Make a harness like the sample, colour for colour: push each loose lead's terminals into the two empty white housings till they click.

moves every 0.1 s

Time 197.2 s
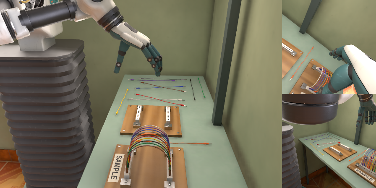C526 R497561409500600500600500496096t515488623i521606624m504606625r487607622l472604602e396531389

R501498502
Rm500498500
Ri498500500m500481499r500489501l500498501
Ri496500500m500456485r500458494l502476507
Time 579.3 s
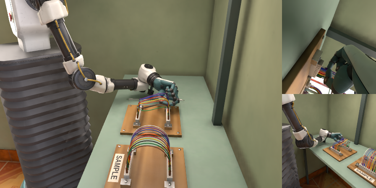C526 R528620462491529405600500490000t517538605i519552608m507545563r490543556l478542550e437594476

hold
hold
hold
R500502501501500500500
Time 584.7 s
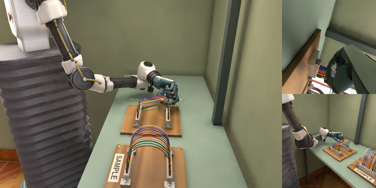C526 R528619462492535407600498491000t517541606i519551608m507545562r490543556l478542551e437594475

R498505500t504520485i505480483m500500501r500500501
R499500500t502509494i502492492m499500503r500499502l500499501
R500497501t501496499i500507498m499500506r500499505l500499504
R500494503t500489502i498513500m500499506r500498505l501498505
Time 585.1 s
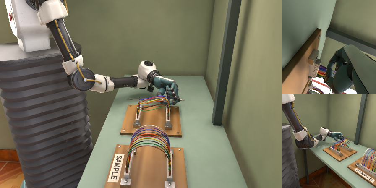C526 R528619462491536407600500491000t517539605i519554606m506545567r490542559l478541554e437594474

R500490509500500500500t500487503i498514500r500499504
R501487515t500491501i498508501m500500503l500500502
R502486518502499501500t500498499i500502500m500499505r500500502l500500502
R503487518504498503500i500499500r500500502
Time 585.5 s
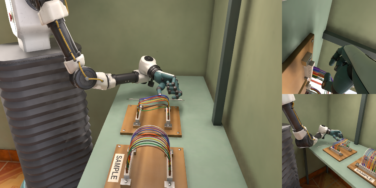C526 R529614468492538408600501492009t517530607i518565607m506543573r490541563l478540557e438594478

R505492511507497505500i500499500m500500502r500500502l500500502
R506499504510496507500m500500501r500500502
R506504499513494508500
R506507498514492508500r500499501
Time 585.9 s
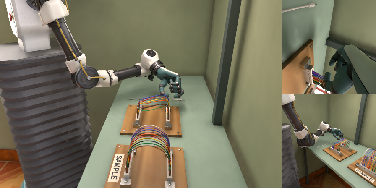C526 R531615469493550414599512499008t517530606i518564607m507543574r490541565l478540559e440594477

R506508500515490508500r500499501l501499501
R505508503515489508500
R504506507514488508500
R503505509514488507500
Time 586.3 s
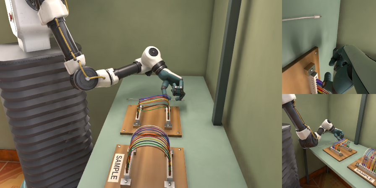C526 R534619471500566425596522519008t517530606i518564607m507543574r490540566l479539559e441592470

R502503511514487507500
R501503512513487507500
R499502513512486507500
R497504512512486507500
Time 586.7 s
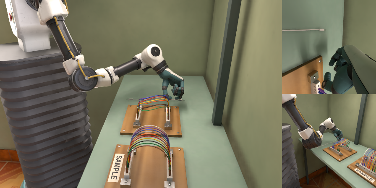C526 R535622477505579438588526541008t517530606i518564607m507543574r490540566l479539560e442590462

R495504510511485508500
R493504509511485508500
R491503510510485509500
R489503511510485509500
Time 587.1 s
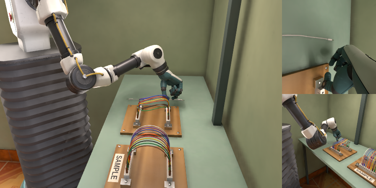C526 R532624481507587452573528562008t517530606i518564607m507543574r490540566l479539560e443586452

R487501512510485509500
R485500513511485508500
R483499514511485508500
R481498514510485509500
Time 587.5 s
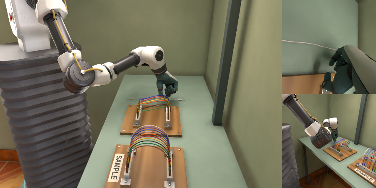C526 R526625487505594466555525580008t517530606i518564607m507543574r490540566l479539560e445580442

R478496515510486509500
R476495516511486509500
R474493517511486510500
R473491517511486510500
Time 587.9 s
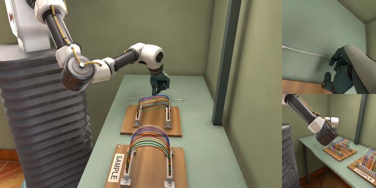C526 R516624494498598481534519592008t517530606i518564607m507543574r490540566l479539560e446573433

R470490516511486510500
R468489516511487510500
R467490515511488511500
R468492514510489511500
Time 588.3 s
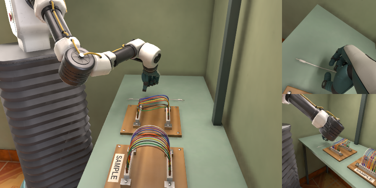C526 R502620500486599494515508599008t517530606i518564607m507543574r490540566l479539560e448564426

R472498512509491509500
R478506510507493507500
R486512506504496505500
R492514504502498503500
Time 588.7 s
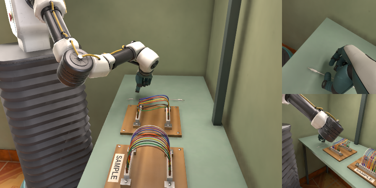C526 R494623504478598501505500600008t517530606i518564607m507543574r490540566l479539560e447565426

R496509503
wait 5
R500499501
hold
R500499501
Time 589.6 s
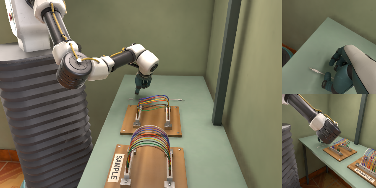C526 R494625504478597501505500600008t517530606i518564607m507543574r490540566l479539560e446568428

hold
hold
R494506501500499500500
R489514502
R485519502500499500500
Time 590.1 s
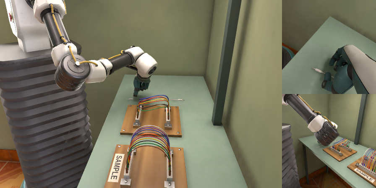C526 R492628504477597501504500600008t517530606i518564607m507543574r490540566l479539560e443570429

R484519502500499500500
R488516501
R493513501500499500500
R497509501
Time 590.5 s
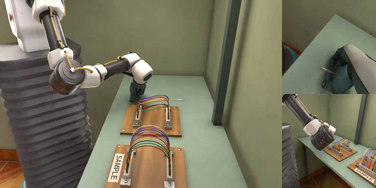C526 R487636504477597501503500600008t517530606i518564607m507543574r490540566l479539560e438575432

R499505501
R500502501
Rt500500501
hold
Ri500499501
hold
Rt500504501i501495501
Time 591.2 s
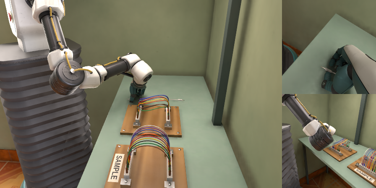C526 R487636505478597501503500600008t518530606i518563608m507543574r490540566l479539560e437576433

hold
Ri500495500
Rt499503500i500495500
Ri500495500
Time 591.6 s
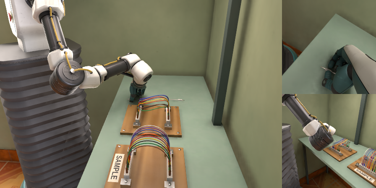C526 R487636505478597501503500600000t518535606i519557607m507543574r490540566l479539560e438576433

Rt499498500i500495500
Rt499496501i500496501
Rt500499500i500501500
Rt501509497i502493496m500500498r500500499l500500499
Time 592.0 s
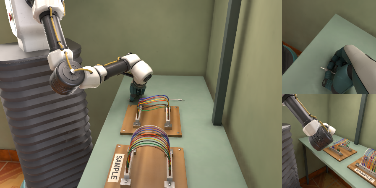C526 R487636505477597501503500600000t518534605i519554607m507543574r490540566l479539559e437577433

Rt502518491i503486490m500500497r500500497l500500497
Rt503522487i504481486m500500497l501500497
Rm500500497r500500497
R499499501t503522486i504480485m500500497r500500497l501501498
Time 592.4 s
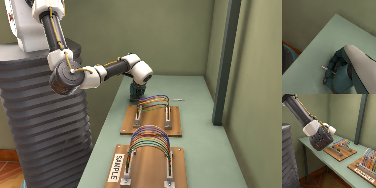C526 R487636505477597501503500600000t518537605i519552607m507543570r490540563l479539556e437576433

R500496501m500500497l501501498
R500492501i505480484m500500497r500500497l500500498
R500487501t502521486i504481485m500500497r500500497l500500498
R499488501t501517489i503485488m500500497l500500498
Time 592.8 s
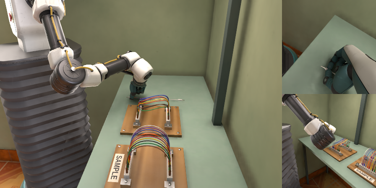C526 R487633505477597501503500600000t518538606i519552608m507543566r490540559l479540553e439575431

Rt501512492i503488491m500500497r500501497l500501498
Rt501509494i502490493m500500497l500501498
Rm500501498
Rr499501499l500501499
hold
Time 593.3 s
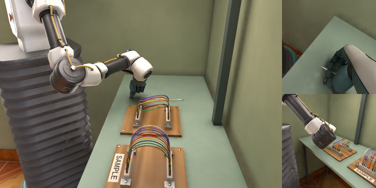C526 R487632505477597501503500600000t518537605i519552607m507544563r490541556l478541551e439573430

hold
R501489500499499498500m500501500r500502499
R502480500497497495500
R504476501496495492500
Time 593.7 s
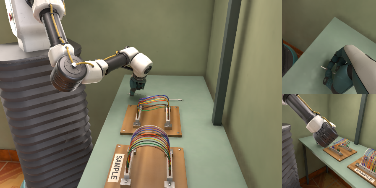C526 R488628504482598498500502600000t518537605i519552607m507545563r490543556l478541551e441571428

R505477501495494489500
R507478501493494486500
R508479501492493484500
R509478502492493483500
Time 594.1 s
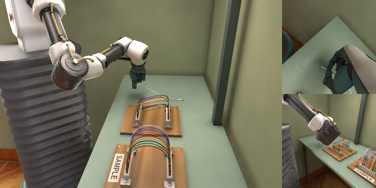C526 R492619504502599488492512599000t518537605i519552607m507545563r490543556l478541551e442568427

R510476501493494483500
R511474501493496482500
R512472501493497482500
R514470502495498482500t501511494i503489492
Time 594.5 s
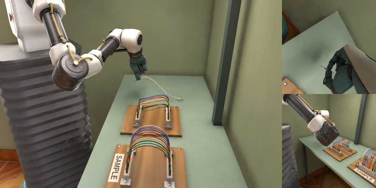C526 R497608504528594480491524597000t518537605i519552607m507545563r490543556l478541551e442570428

R517468501496500481500t501513492i503487490
R520467501497503481500t501510495i502490493
R523467502499505481500t501511494i503489492
R524466502500506481500t501513492i503487490
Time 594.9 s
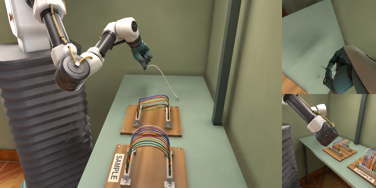C526 R507595503550583476502527596000t518537606i519552607m507545563r490543556l478541551e443571430

R524464501501507481500t501516490i503485488
R524464500501508482500t502518489i504483487
R523465499502509483500t503520487i505482485
R524469497503511484500t503522485i505480482
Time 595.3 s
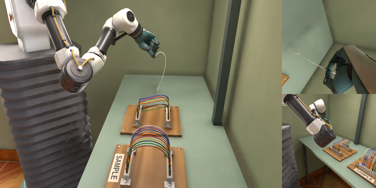C526 R518580502566569471520522596000t518537606i519552608m507545563r490543556l478541551e444575435

R525475495504512486500
R529484494505514488500
R532492493505516490500
R534498492505517491500
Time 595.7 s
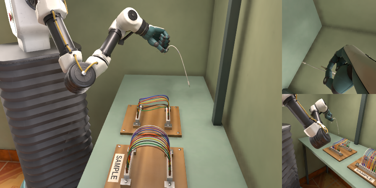C526 R530574499569561461542510590000t518538606i519552608m507545563r490543556l478541551e445581444

R534501492505518492500
R536503491503518493500
R537504491501518493500
R537506491499518493500
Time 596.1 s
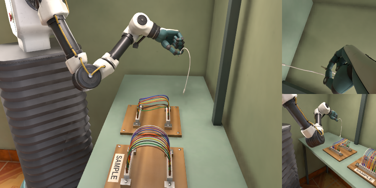C526 R545576494563556446564501577000t518538606i519552608m507545563r490543556l478541551e447587459

R533509492498517494500
R524517495497513495500
R512526497497509497500
R497535496497506498500
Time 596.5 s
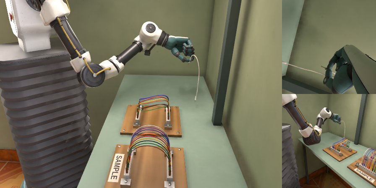C526 R554584491555551434576500565000t518538606i519552608m507545563r490543556l478541551e448590471

R484539493498504499500t502520486i505481483
R471539489498504499500t502516490i504484487m500500499r500501499l500501499
R463533486498505499500t501512493i503488491m500501498
R457527483498506499500t500509495i502490493
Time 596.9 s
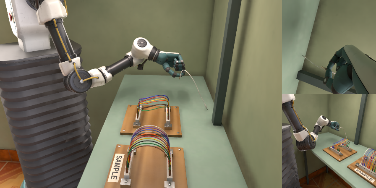C526 R542599486552549429581501559000t518537606i519552608m507546561r490544555l478542550e435594468

R453522481498507499500t501511493i503488491m499500500
R450518480497507498500t501510494i503489492m500499501
R449513481497506497500t501513493i503487490r500500501l500500501
R447510484498506497500t502515491i504485488
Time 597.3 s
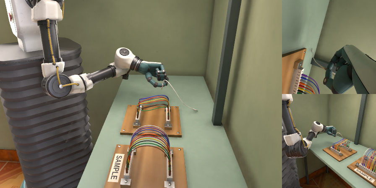C526 R521606478547545424585500552000t518537606i519552608m507545562r490544555l478543550e416595460

R447505487499505497500t502518489i504483486
R448502489500504497500t502520487i504481484
R453500491499503496500t503522485i505480482l501499500
R465503491496502496500
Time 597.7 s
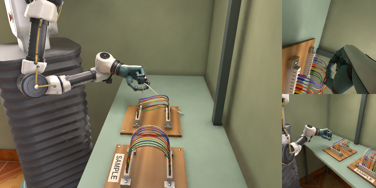C526 R501607473545542421588496548000t518538605i519552608m507545562r490544556l478542551e395592456

R478508491493501497500
R493515491491500499500t503521485
R503519492491499499500t502518488i504482485
R507519493493498499500t501514492i503486489m500501499r499500498l500501499
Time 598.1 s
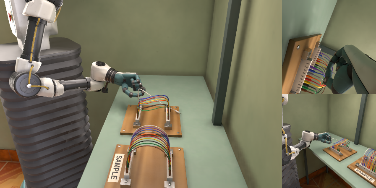C526 R498614469547531417587499549000t518538605i519552608m507545562r490544556l478542551e391589452

R506517495t500509495i502489492
R504512497i502490492r500500499
R502507499m500500501
R500503500
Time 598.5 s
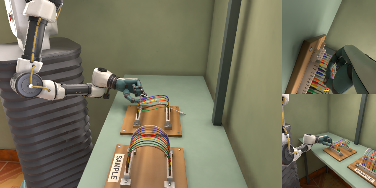C526 R500618467547530417587499549000t517537605i520552608m507546562r490544555l478543550e393589450

R500501501
hold
hold
hold
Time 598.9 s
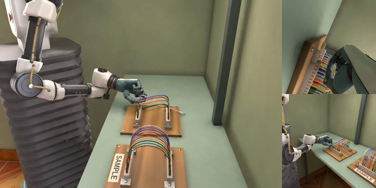C526 R500619467547530417587499549000t517537605i520552608m507546562r490544555l478543550e393589450

R500498501499500500500
hold
hold
hold
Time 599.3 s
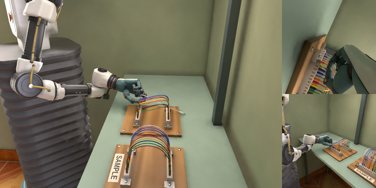C526 R500619467547529417587500549000t517537605i520552608m507546562r490544555l478543550e393589450

hold
hold
hold
R501500502
R501501503
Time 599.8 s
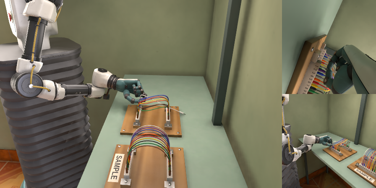C526 R500619467547529417587500549000t517537605i520552608m507546562r490544555l478543550e393589451

R501502502
R500502501
R500503501
R500503502
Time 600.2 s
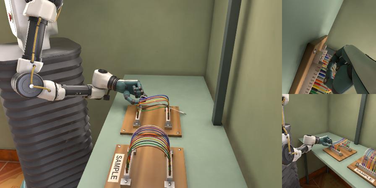C526 R500620467547529417587500549000t517537605i520552608m507546562r490544555l478543550e393590451

R500501502500500501500
Rt502511494i502487490m500499500r500500501l501499501
Rt503514492i503485488
Rt503516491i503483486
